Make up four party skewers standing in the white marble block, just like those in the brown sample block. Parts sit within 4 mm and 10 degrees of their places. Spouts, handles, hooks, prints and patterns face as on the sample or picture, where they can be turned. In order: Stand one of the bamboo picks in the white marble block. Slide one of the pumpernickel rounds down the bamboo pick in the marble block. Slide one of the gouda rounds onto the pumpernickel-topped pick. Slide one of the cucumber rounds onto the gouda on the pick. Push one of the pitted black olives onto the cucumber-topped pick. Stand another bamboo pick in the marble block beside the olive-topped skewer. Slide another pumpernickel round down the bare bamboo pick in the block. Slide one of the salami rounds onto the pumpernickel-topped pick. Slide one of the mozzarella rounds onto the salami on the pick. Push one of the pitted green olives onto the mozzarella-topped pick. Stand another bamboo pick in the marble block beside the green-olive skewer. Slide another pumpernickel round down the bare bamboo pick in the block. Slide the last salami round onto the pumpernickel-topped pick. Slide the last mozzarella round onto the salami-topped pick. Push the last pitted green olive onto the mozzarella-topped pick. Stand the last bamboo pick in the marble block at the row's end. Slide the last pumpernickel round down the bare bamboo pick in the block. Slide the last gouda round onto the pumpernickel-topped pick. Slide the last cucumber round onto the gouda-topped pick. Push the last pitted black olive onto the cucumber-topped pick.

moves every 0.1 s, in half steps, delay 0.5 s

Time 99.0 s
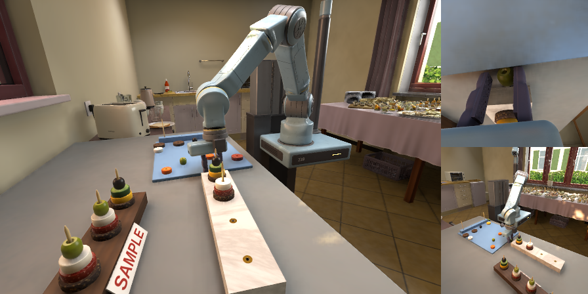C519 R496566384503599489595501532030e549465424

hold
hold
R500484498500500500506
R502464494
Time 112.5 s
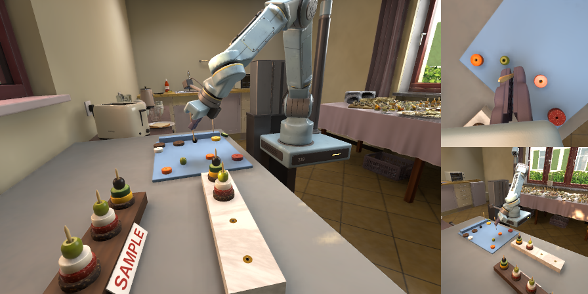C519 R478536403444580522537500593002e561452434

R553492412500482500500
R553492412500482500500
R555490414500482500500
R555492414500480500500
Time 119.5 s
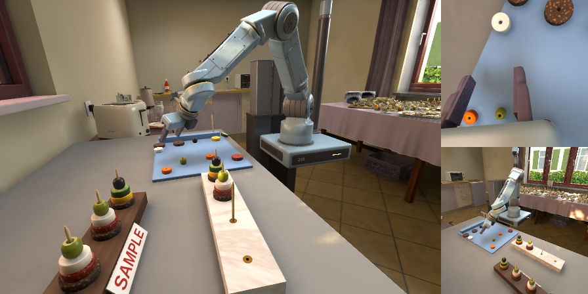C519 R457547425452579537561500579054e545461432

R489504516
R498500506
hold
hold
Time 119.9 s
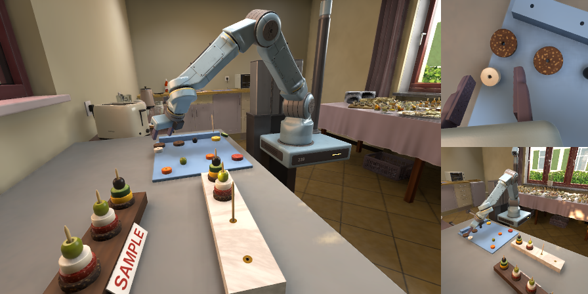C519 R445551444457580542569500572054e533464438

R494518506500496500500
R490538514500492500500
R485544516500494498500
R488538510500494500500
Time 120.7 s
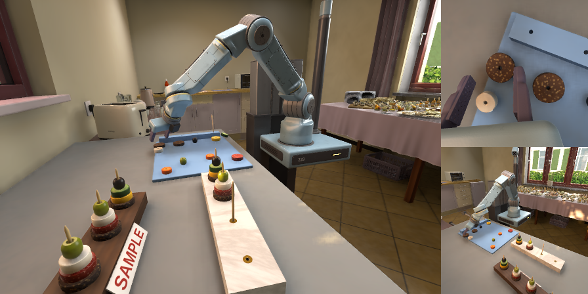C519 R440557450455580541568500574054e529467440

hold
R500500500500500500492
hold
hold
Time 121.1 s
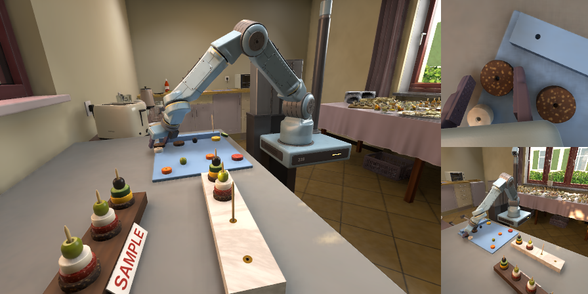C519 R438562451455580540566500575054e525471440

hold
hold
hold
hold
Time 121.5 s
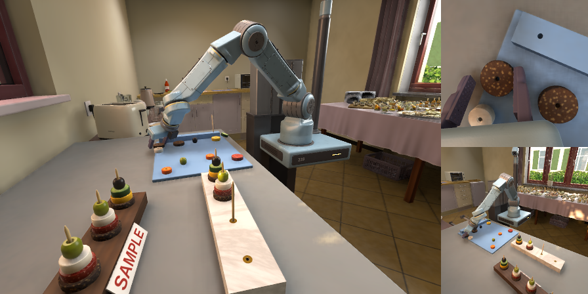C519 R438562451455580540566500575053e525471440

R500500500500500500497
R500500500500500500497
hold
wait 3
R502486498
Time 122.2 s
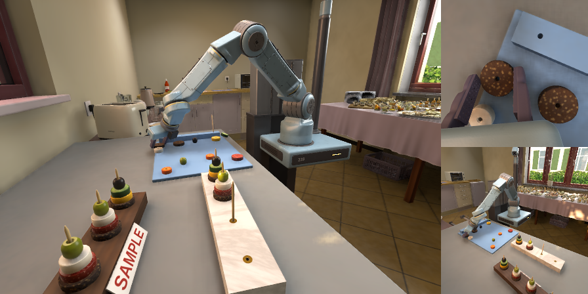C519 R438562451455580540566500575045e525471440

R508468492
R517444479500498500500
R525428465500496500500
R536428449500492500500
R542436435500490500500
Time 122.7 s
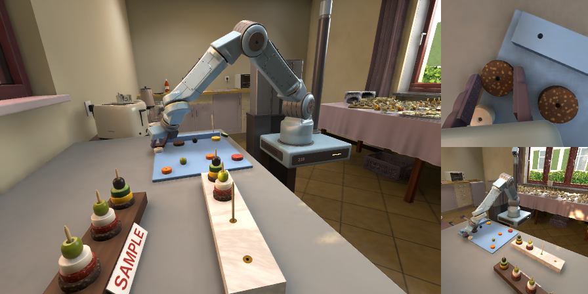C519 R438562451455580540566500575043e525471440

R546452425500486500500e555472484
R549462420500482500500
R551474416500482500500
R551482414500482500500
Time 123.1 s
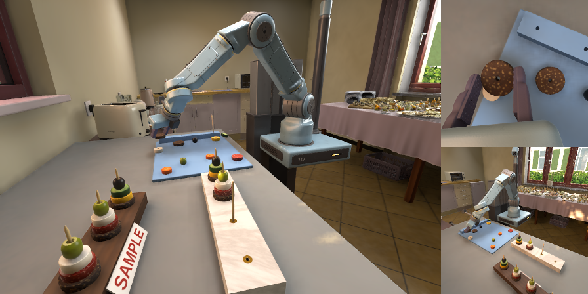C519 R442549445454580539564500577043e531464441

R551488412500482500500
R551490412500482500500
R551492412500482500500
R551494412500482500500
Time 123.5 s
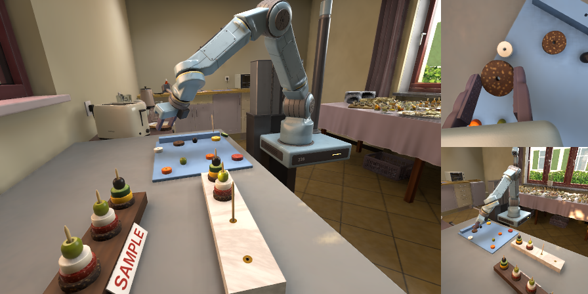C519 R453539428449580533554500584043e543457439

R551494412500482500500
R551494412500482500500
R551492412500482500500
R551492414500482500500
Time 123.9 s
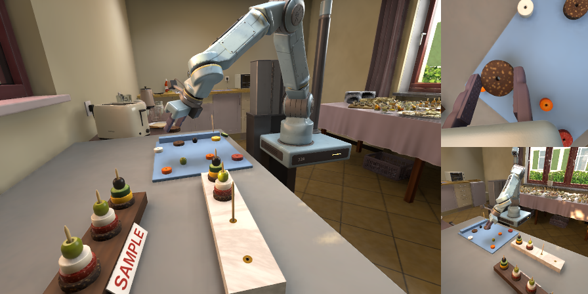C519 R464536409445580525542500591043e551455435

R553492410500482500500
R553492410500482500500
R551494412500482500500
R551492412500482500500
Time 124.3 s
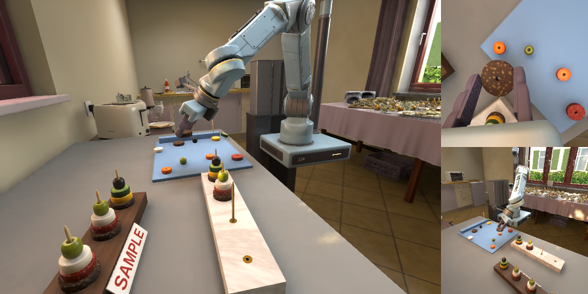C519 R475535389442580518529500596043e558456430

R551492412500482500500
R551494412500482500500
R553496410500482500500
R553498412500484500500
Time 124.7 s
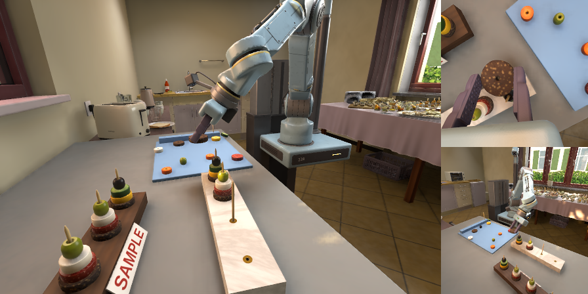C519 R487533369440580510516500599043e563459425

R549504416500488500500
R547508421498492500500
R534516443
R517516471
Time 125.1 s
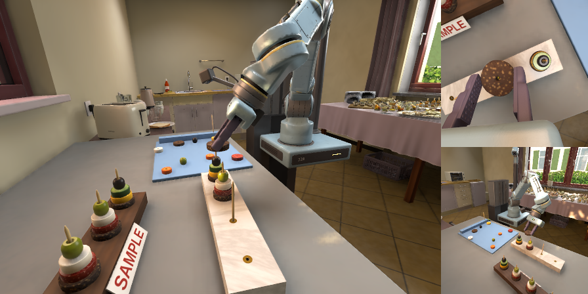C519 R498532350440580502502499600043e566464418

R506510488
hold
R500500500
hold
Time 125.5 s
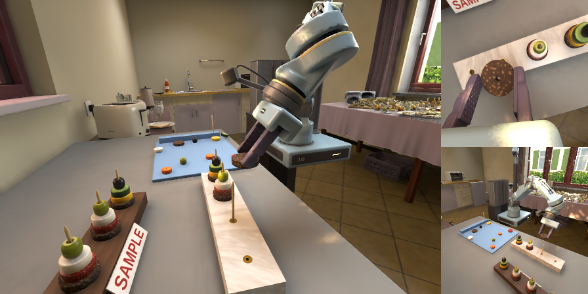C519 R509533332440580496494500600043e569473409

hold
R482502497
R464504493
R460508493
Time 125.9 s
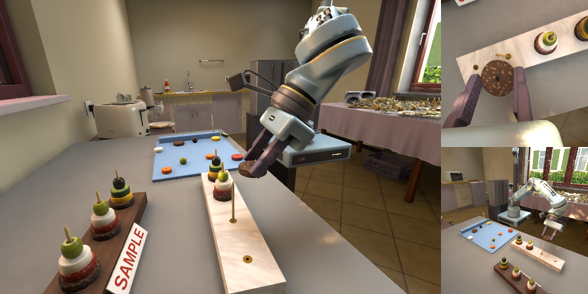C519 R511535329440580496494500600043e570477406

R468508495
R484514497
R494518500
R500516500
R500514500500500500510
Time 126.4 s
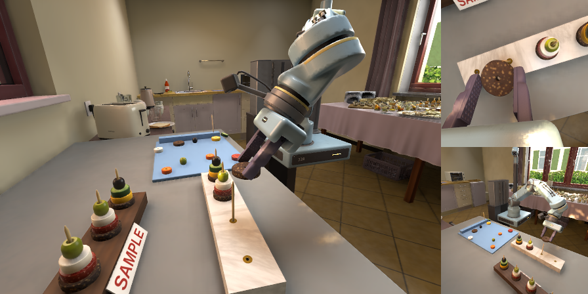C519 R507535328440580496494500600043e568479405

hold
hold
hold
R500496502
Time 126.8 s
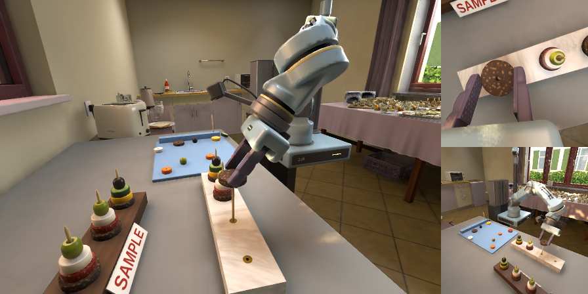C519 R503538328440580496494500600043e565482404

R500480504
R500464502500500500463
R499476484
R499496468
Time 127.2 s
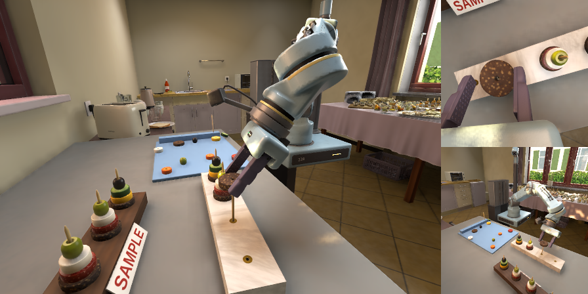C519 R503540328440580496494500600053e565483404

R501508474
hold
hold
R500500500500500500496
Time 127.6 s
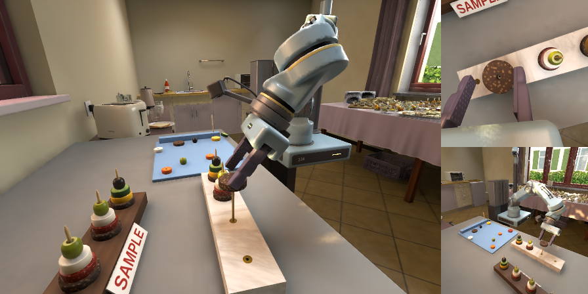C519 R503536328440580496494500600052e565481405

hold
hold
hold
hold
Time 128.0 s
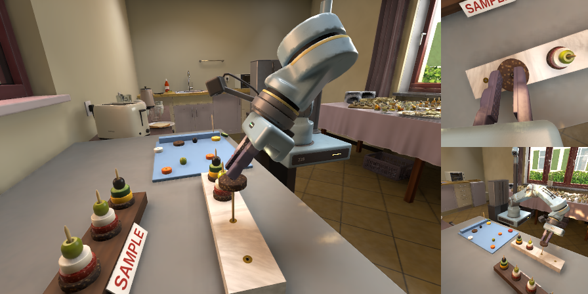C519 R503536324440580496494500600016e564487401

hold
R498510500
R498522502
R498544502
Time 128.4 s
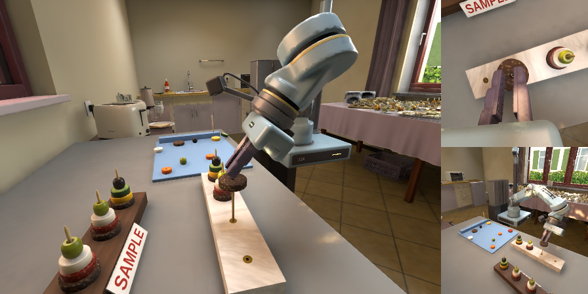C519 R503536324440580496494500600012e564487401

R500560502
R500574502
R500572502
R500556502
R500534502
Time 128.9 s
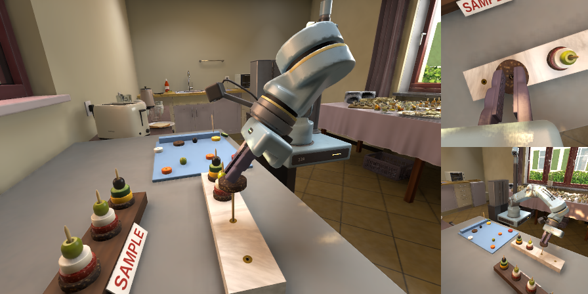C519 R503539324440580496494500600012e564488401

R500516502
hold
hold
hold
